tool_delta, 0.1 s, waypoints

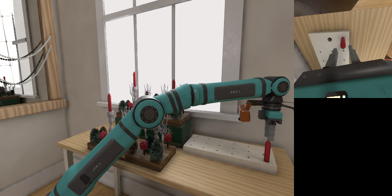R 540 286 682, 0 100 0, -38 0 -92, 35. Camera 445, 0 15 99, 100 2 0

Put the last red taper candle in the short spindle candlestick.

R500500514500500499500
